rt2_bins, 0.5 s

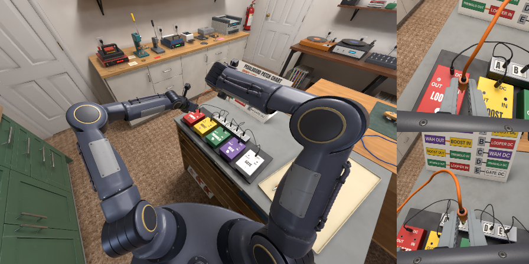R 623 -72 310, 63 -32 -71, -45 -89 0, 13. L 676 105 171, 65 -37 -66, -50 -87 0, 13. Base. Camera 50 11 687, 64 8 -77, 12 -99 0

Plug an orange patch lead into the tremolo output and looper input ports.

0 141 144 120 123 122 131 255 149 120 97 128 128 129 254 128 128 128
